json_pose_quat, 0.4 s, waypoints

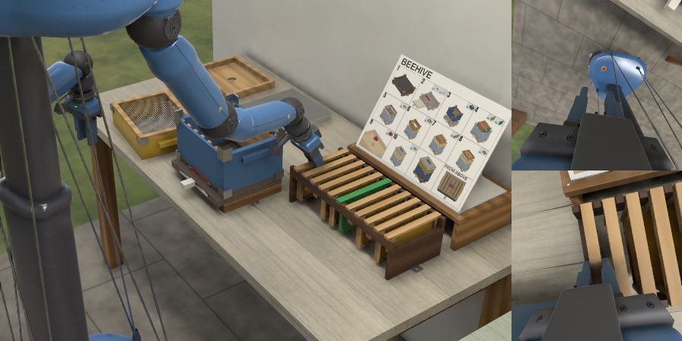R 672 -226 126, 44 -12 -89, -27 -96 0, 20. L 216 227 237, 0 1 -100, 0 -100 -1, 32. Base. Camera -972 -1356 1381, 65 53 -54, 64 -77 1
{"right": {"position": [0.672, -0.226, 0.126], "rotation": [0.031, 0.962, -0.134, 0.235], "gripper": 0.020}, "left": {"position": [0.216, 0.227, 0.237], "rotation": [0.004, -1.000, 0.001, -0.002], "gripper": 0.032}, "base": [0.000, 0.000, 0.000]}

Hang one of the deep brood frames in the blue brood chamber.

{"right": {"position": [0.672, -0.226, 0.140], "rotation": [0.031, 0.962, -0.134, 0.234], "gripper": 0.000}}
